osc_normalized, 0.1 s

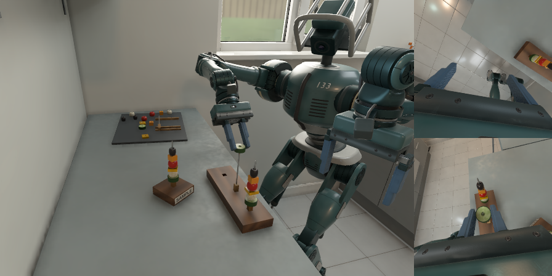R 517 76 182, 20 68 -71, 96 -29 0, 31. L 512 381 232, 0 0 -100, 0 -100 0, 110. Base. Camera 989 547 508, -55 -72 -42, -80 59 3

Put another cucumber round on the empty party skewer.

[-0.001, 0.001, -0.133, 0.000, 0.000, 0.000, 0.47, 0.000, 0.000, 0.000, 0.000, 0.000, 0.000, -1.00, 0.000, 0.000, 0.000]
